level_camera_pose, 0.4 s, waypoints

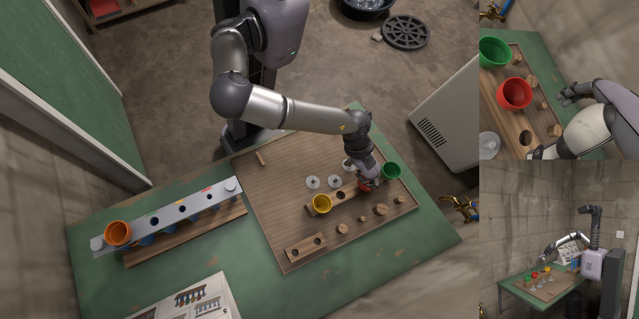R 321 691 218, -1 100 1, 67 1 -74, 72, tips 12 -3 105, 20 81 105, 5 82 106, -8 34 56. Base. Camera 869, -3 93 36, 100 3 0
R580673305499600501567501426072t500500500i500500500m500500500r500500500 B500500500

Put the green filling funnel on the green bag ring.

R608679311500600501582501443072
